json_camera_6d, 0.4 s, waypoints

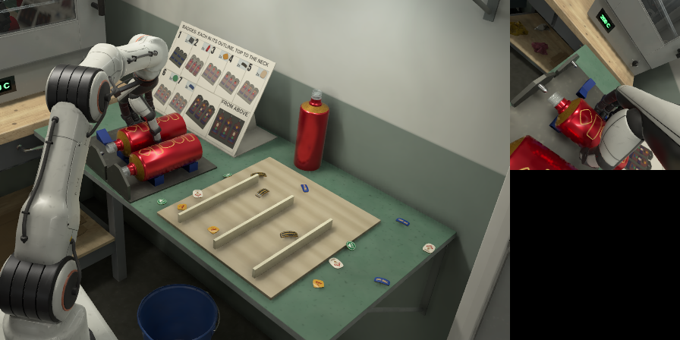R -311 -108 1720, 24 81 54, -66 -27 70, 76, tips 21 17 177, 30 115 178, 6 115 178, -18 113 173, -39 112 155. Base. Camera 949, 7 -83 -55
{"arm": {"position": [-0.311, -0.108, 1.720], "rotation": [-0.708, 0.523, -0.474, -0.664, -0.265, 0.699], "gripper": 0.076, "thumb": [0.021, 0.017, 0.177], "index": [0.030, 0.115, 0.178], "middle": [0.006, 0.115, 0.178], "ring": [-0.018, 0.113, 0.173], "little": [-0.039, 0.112, 0.155]}, "base": [0.000, 0.000, 0.000]}

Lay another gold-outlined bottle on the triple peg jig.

{"arm": {"position": [-0.311, -0.100, 1.725], "rotation": [-0.708, 0.524, -0.474, -0.664, -0.265, 0.699], "gripper": 0.061, "thumb": [0.020, 0.048, 0.172], "index": [0.030, 0.098, 0.176], "middle": [0.006, 0.106, 0.177], "ring": [-0.017, 0.108, 0.172], "little": [-0.039, 0.112, 0.155]}, "base": [0.000, 0.000, 0.000]}
